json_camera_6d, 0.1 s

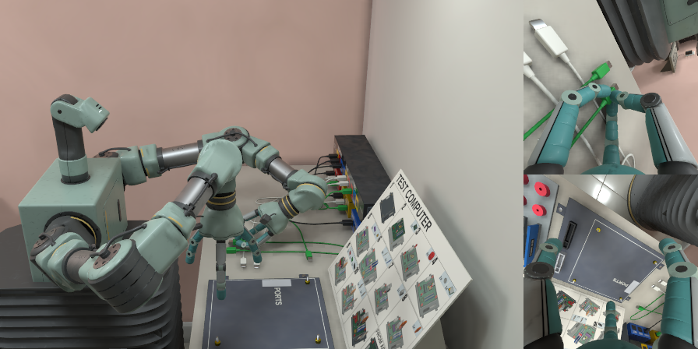R -79 193 1138, 0 91 41, -2 -41 91, 142, tips 0 -82 147, 71 41 147, -71 41 147. L -60 178 1524, -80 55 22, -59 -73 -34, 5, tips 0 7 142, 13 -1 144, -11 -4 144. Base. Camera 805, 0 -91 -41
{"right": {"position": [-0.079, 0.193, 1.138], "rotation": [-1.000, 0.011, -0.022, -0.025, -0.410, 0.912], "gripper": 0.142, "thumb": [0.000, -0.082, 0.147], "index": [0.071, 0.041, 0.147], "middle": [-0.071, 0.041, 0.147]}, "left": {"position": [-0.060, 0.178, 1.524], "rotation": [0.029, 0.409, -0.912, -0.593, -0.728, -0.345], "gripper": 0.005, "thumb": [0.000, 0.007, 0.142], "index": [0.013, -0.001, 0.144], "middle": [-0.011, -0.004, 0.144]}, "base": [0.000, 0.000, 0.000]}

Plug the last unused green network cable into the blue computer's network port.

{"right": {"position": [-0.079, 0.193, 1.138], "rotation": [-1.000, 0.011, -0.022, -0.025, -0.409, 0.912], "gripper": 0.142, "thumb": [0.000, -0.082, 0.147], "index": [0.071, 0.041, 0.147], "middle": [-0.071, 0.041, 0.147]}, "left": {"position": [-0.060, 0.161, 1.517], "rotation": [0.029, 0.409, -0.912, -0.606, -0.718, -0.341], "gripper": 0.010, "thumb": [0.000, -0.006, 0.134], "index": [-0.014, 0.008, 0.127], "middle": [0.014, 0.008, 0.126]}, "base": [0.000, 0.000, 0.000]}
